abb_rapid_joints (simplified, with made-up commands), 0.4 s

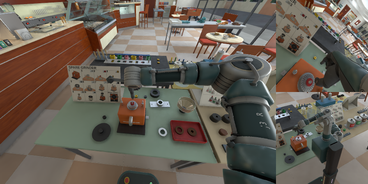R joints 101 19 -102 108 60 -78 91, 523 76 219, -1 0 -100, 100 6 -1, 34, tips 15 12 124, 15 79 125, 6 44 74, -10 40 66, -22 39 59. Torso joints 693. Base. Head 6 46. Camera 133 6 636, 69 7 -72, 10 -99 0
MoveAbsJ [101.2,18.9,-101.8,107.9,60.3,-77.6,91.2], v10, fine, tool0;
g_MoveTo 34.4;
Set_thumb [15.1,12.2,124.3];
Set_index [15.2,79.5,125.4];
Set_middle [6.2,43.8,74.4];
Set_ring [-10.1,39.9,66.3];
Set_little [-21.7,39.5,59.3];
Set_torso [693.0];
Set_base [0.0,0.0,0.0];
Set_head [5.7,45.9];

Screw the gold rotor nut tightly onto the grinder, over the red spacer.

MoveAbsJ [94.9,17.1,-103.9,89.0,59.3,-62.1,72.5], v300, fine, tool0;
g_MoveTo 22.6;
Set_thumb [15.1,19.1,124.3];
Set_index [15.3,72.4,125.3];
Set_middle [6.3,42.8,74.4];
Set_ring [-10.1,40.9,66.3];
Set_little [-21.4,39.5,59.0];
